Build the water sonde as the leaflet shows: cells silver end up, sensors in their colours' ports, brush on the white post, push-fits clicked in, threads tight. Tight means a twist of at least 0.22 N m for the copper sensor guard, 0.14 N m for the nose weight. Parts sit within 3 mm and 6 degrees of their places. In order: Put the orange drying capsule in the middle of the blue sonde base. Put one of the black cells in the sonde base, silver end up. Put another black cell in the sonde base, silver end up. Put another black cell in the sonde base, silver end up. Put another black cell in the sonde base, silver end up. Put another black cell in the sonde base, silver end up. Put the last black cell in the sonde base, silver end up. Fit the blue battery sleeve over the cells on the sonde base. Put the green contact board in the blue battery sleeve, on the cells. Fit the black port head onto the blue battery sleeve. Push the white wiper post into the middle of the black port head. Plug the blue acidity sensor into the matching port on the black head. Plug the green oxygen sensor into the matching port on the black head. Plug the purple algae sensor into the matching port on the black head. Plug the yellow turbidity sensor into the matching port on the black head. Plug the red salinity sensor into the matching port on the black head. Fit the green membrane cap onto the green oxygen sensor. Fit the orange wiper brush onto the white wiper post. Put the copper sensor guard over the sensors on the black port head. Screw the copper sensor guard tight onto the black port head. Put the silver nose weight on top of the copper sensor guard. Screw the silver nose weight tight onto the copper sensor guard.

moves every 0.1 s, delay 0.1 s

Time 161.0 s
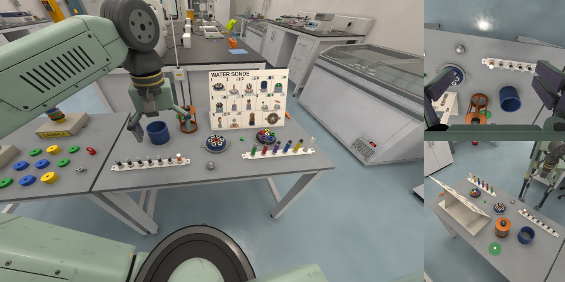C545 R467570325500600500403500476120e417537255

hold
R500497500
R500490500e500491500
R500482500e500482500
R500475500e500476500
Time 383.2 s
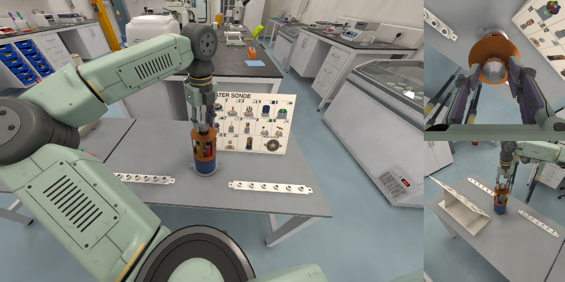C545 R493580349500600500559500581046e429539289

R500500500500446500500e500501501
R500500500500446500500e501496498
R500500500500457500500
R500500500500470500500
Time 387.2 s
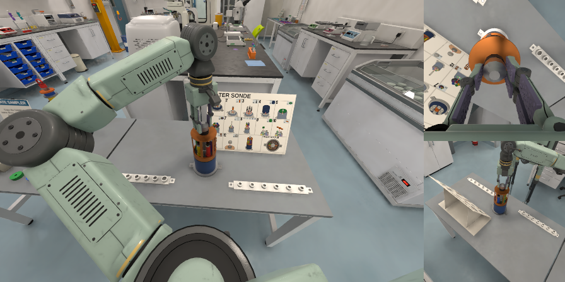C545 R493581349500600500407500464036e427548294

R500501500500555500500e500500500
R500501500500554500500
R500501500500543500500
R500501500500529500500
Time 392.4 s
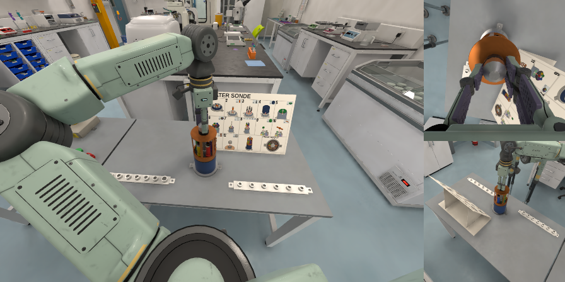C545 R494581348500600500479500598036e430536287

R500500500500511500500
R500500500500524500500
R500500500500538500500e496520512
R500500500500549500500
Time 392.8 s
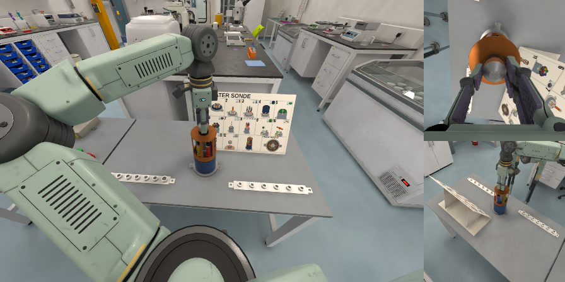C545 R493581348500600500510500600036e429540289

R500500500500555500500
R500500500500556500500
R500500500500556500500e499510506
R500500500499554500500e500499500
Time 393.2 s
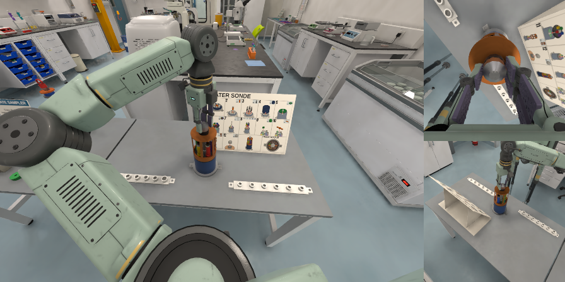C545 R493581348500600500571500570036e428548294

R500500500499555500500e500500500
R500500500499556500500e500501500
R500500500500556500500e500502501
R500500500500556500500e500497498
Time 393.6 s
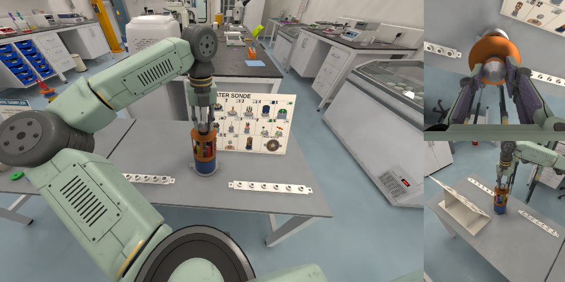C545 R493581348500600500599500489036e428548294

R500500500500555500500e501498500
R500500500500556500500e500498499
R500500500499557500500e500502502
R500500500499555500500e500501501
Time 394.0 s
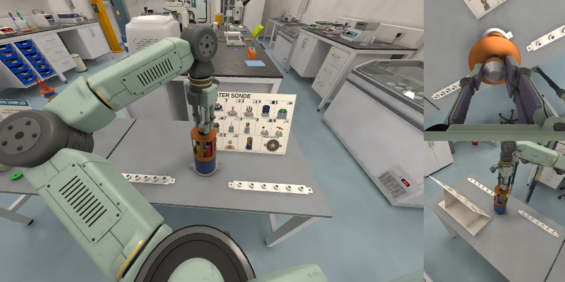C545 R493581348500600500569500428036e427548293

R500500500500554500500e501498499
R500500500500556500500e500500500
R500500500499557500500e500501501
R500500500499556500500e500502502
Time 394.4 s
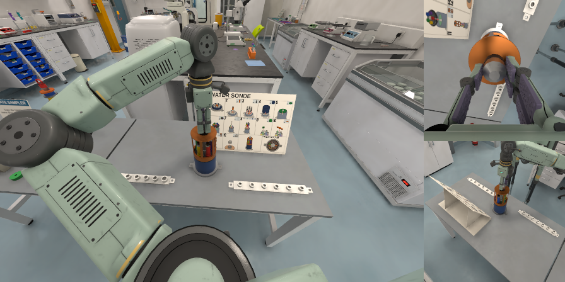C545 R493581349500600500488500401036e427548294

R500500499500555500500e501497499
R500500499499554500500e500502501
R500500500499555500500e501500501
R500500500499556500500e501501502
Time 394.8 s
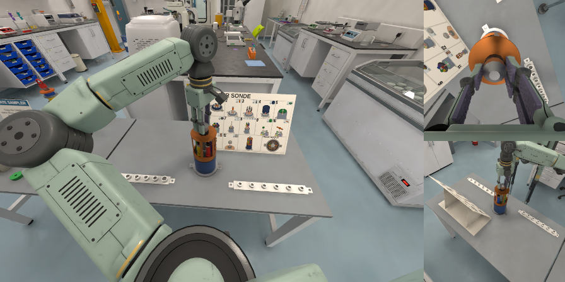C545 R493581348500600500421500439036e427548294

R500500499500555500500e501498500
R500500499500555500500e501497499
R500500500500549500500e501496499
R500500500500542500500
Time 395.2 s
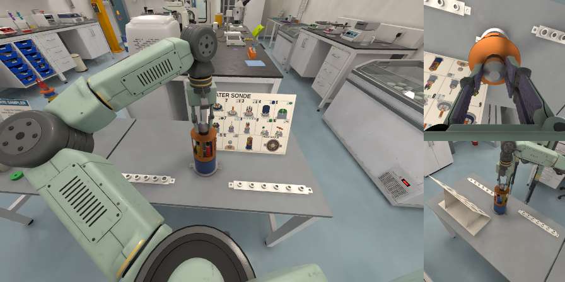C545 R493581348500600500400500502036e427547293

R500500500500533500500
R500500500500527500500
R500500500500521500500
R500500500500515500500
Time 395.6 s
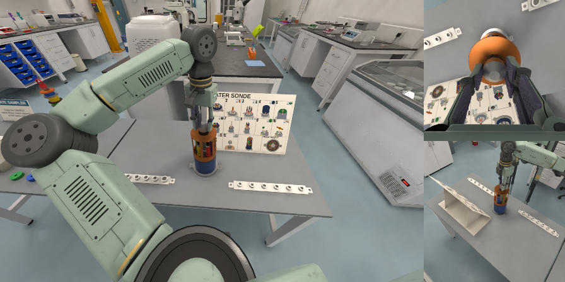C545 R493581349500600500411500546036e427551296

R500500500500508500500
hold
hold
R500500500500501500510
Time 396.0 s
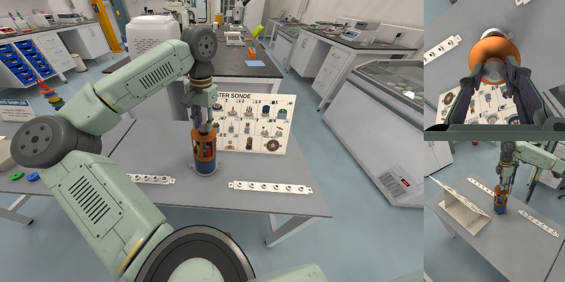C545 R493581349500600500416500554036e427552296

hold
hold
hold
R500498500
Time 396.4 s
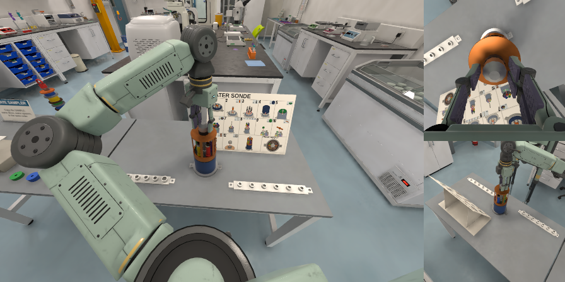C545 R494581349500600500416500555046e427552296

R500492500
R500483500
R500472499
R500465498
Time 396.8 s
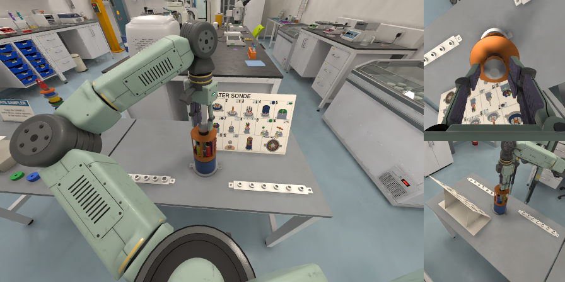C545 R493574348500600500416500555046e429549296

R500470491e505482494
R501481482500500500523
R501492468
R501497458
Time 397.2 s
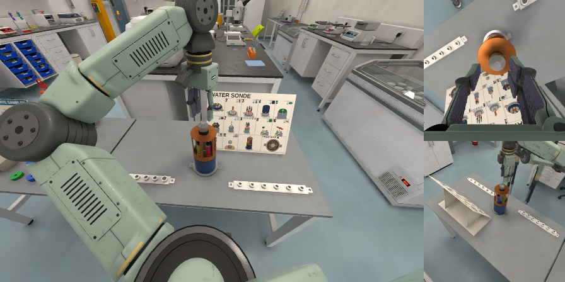C545 R494565341500600500416500555050e429544292

R502500453
R502501456e488498478
R501501465
R501500478499500500500
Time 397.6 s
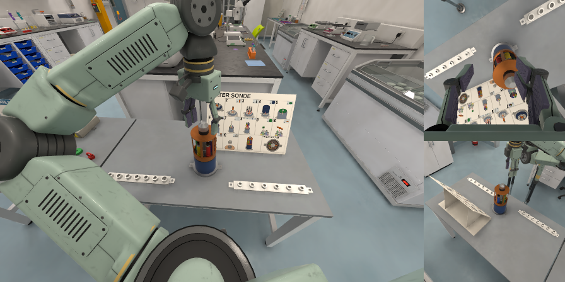C545 R494565324500600501416499555069e423543284

R501500489
hold
hold
hold
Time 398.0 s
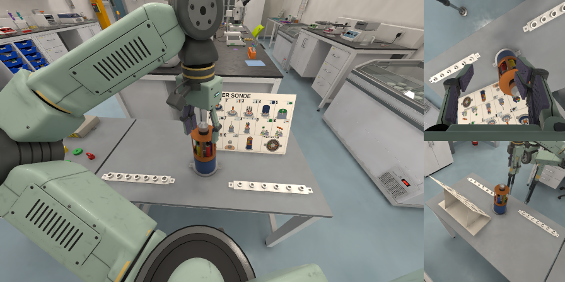C545 R494565321500600500416500555069e423543283

hold
hold
hold
hold
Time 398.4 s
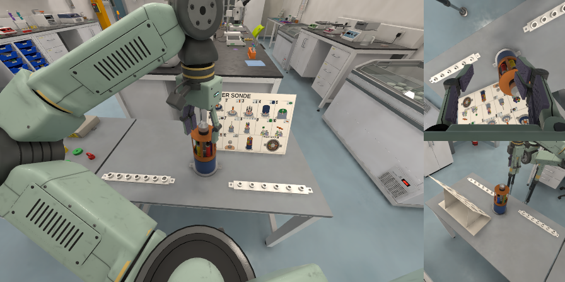C545 R494565321500600500416500555069e423543283

hold
hold
hold
hold
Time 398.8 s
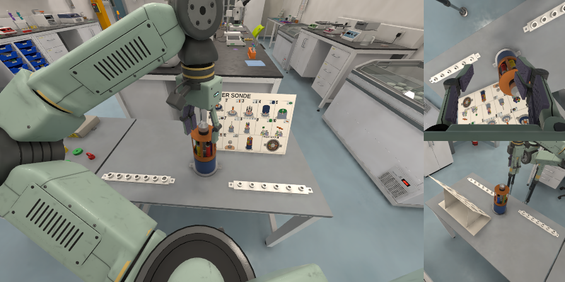C545 R494565321500600500416500555069e423543283

done
